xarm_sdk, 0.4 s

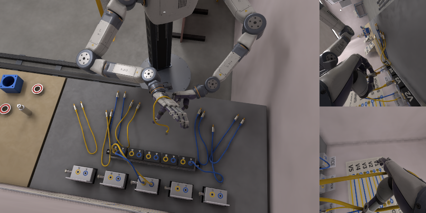R 701 -252 284, 83 -39 -39, 55 59 59, 96, tips 15 -36 107, 21 129 108, 4 130 109, -13 130 105, -31 124 84. L 599 -190 132, 61 -72 -33, 76 65 -1, 0, tips 10 -36 106, 19 -56 109, 6 -45 63, -10 -43 56, -22 -42 51. Base. Camera 962 -377 1184, -36 12 -92, 34 94 -1
right.set_servo_cartesian([701.5, -252.3, 283.6, 123.4, 44.8, 89.7])
right.set_gripper_position(850)
right.move_thumb(15.1, -35.9, 107.4)
right.move_index(21.3, 129.0, 107.9)
right.move_middle(4.2, 129.5, 109.2)
right.move_ring(-12.5, 129.9, 104.9)
right.move_little(-30.7, 124.2, 84.2)
left.set_servo_cartesian([598.5, -189.7, 131.8, -177.8, 70.8, 132.8])
left.set_gripper_position(0)
left.move_thumb(10.2, -35.9, 105.6)
left.move_index(18.6, -55.8, 109.3)
left.move_middle(6.4, -45.3, 62.7)
left.move_ring(-10.0, -43.0, 56.1)
left.move_little(-22.0, -42.2, 50.6)
base.move(0.0, 0.0, 0.0)

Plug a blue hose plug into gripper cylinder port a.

right.set_servo_cartesian([703.7, -254.4, 293.8, 125.3, 43.8, 91.0])
right.move_thumb(15.1, -36.0, 107.4)
right.move_index(21.0, 129.8, 107.2)
right.move_middle(4.2, 129.5, 109.3)
right.move_little(-30.8, 124.6, 84.0)
left.set_servo_cartesian([596.1, -188.3, 124.3, -178.3, 70.6, 132.2])
left.set_gripper_position(3)
left.move_thumb(18.6, -57.3, 92.1)
left.move_index(23.5, -34.0, 91.9)
left.move_middle(6.4, -45.0, 63.0)
left.move_ring(-10.3, -42.5, 55.9)
left.move_little(-21.7, -42.2, 50.5)
